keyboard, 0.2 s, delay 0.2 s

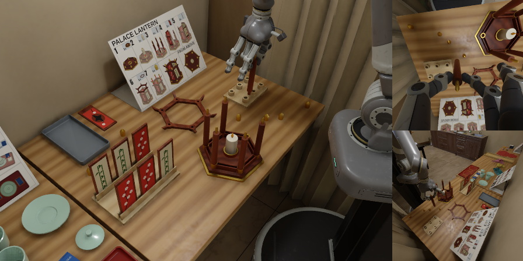R 216 712 1094, -1 100 0, -75 -1 -66, 16, tips 0 -22 175, 30 97 176, 0 17 177, -30 96 176. Base. Camera 969, 1 69 72, 100 -2 0

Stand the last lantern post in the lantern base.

> a6 f11 s51 x15
